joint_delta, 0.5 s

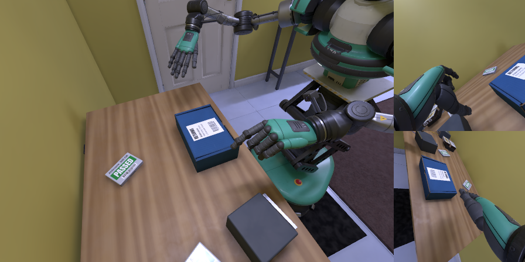R joints 68 49 -38 91 79 -77 -18, 597 -228 159, 5 1 -100, 70 72 5, 28, tips 55 104 74, 26 141 100, 4 154 102, -18 143 100, -40 123 85. L joints 87 77 -84 120 14 -31 75, 607 240 177, 62 -14 -77, -75 18 -64, 57, tips 15 3 124, 15 -96 125, 7 -43 74, -10 -40 66, -21 -39 59. Torso joints 206. Base. Camera 803 459 552, -20 -65 -73, -94 35 -6

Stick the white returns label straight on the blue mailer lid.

done
